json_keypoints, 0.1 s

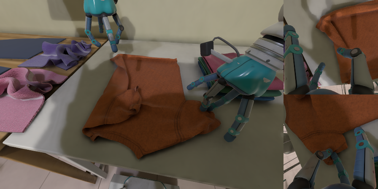R 340 -121 31, -13 36 -92, 33 -87 -38, 0, tips 0 -3 124, 75 0 122, 0 9 125, -76 0 122. L 511 182 109, -1 1 -100, 57 -82 -1, 45, tips 0 29 123, 94 0 110, 0 -29 123, -95 0 109. Base. Head 9 46. Camera 157 12 242, 69 10 -72, 15 -99 0
{"right": {"points": [355.8, -164.3, 142.0, 337.0, -112.5, 34.9, 343.5, -129.8, 27.3], "thumb": [0.0, -3.3, 124.0], "index": [75.2, 0.0, 122.1], "middle": [0.0, 9.5, 124.8], "ring": [-75.5, 0.0, 122.0]}, "left": {"points": [512.1, 180.9, 229.0, 529.7, 155.4, 108.6, 492.9, 209.0, 109.4], "thumb": [0.0, 29.0, 122.9], "index": [94.5, 0.0, 110.1], "middle": [0.0, -29.4, 122.7], "ring": [-95.3, 0.0, 109.4]}, "base": [0.0, 0.0, 0.000], "head": [0.151, 0.799]}

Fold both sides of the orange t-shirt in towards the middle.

{"right": {"points": [355.7, -164.4, 142.2, 336.9, -112.7, 35.1, 343.5, -130.0, 27.5], "thumb": [0.0, 20.4, 106.2], "index": [75.6, 0.0, 121.7], "middle": [0.0, -25.3, 96.1], "ring": [-75.4, 0.0, 122.1]}, "left": {"points": [532.7, 185.9, 214.5, 552.7, 162.4, 94.1, 510.5, 211.9, 94.9], "thumb": [0.0, 29.1, 122.9], "index": [96.4, 0.0, 108.6], "middle": [0.0, -29.6, 122.7], "ring": [-96.6, 0.0, 108.7]}}
